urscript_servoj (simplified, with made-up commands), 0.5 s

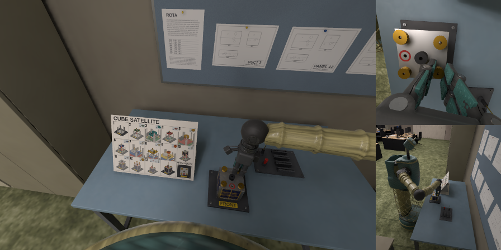R joints 93 42 77 128 85 79 0, 552 -77 138, 0 0 -100, 100 -7 0, 21. Torso joints 716. Base. Camera 130 24 749, 70 22 -68, 30 -95 0
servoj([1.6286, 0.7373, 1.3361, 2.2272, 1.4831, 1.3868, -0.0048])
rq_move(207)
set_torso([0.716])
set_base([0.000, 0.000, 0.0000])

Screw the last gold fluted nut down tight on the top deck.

servoj([1.6043, 0.7427, 1.3645, 2.2250, 1.4807, 1.4066, 1.0199])
rq_move(228)
set_base([0.000, 0.000, 0.0001])
